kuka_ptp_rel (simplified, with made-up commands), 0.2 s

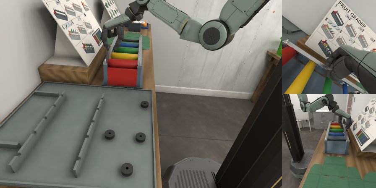R joints 41 19 89 26 -73 -38, 607 -319 977, 11 -1 -99, 99 -4 11, 10, tips 20 41 148, 31 70 150, 9 71 150, -14 52 67. Torso joints 781. Base. Camera 485 516 1268, -4 -83 -55, -100 0 8

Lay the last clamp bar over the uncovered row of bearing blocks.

PTP_REL {A1 0.04, A2 0.11, A3 -0.33, A4 0.05, A5 0.16, A6 -0.13}
GRIP(0.0)
SET_thumb({thumb_x -1.9, thumb_y -18.2, thumb_z 7.4})
SET_index({index_x 1.4, index_y 9.7, index_z 3.6})
SET_middle({middle_x 1.1, middle_y 7.3, middle_z 3.4})
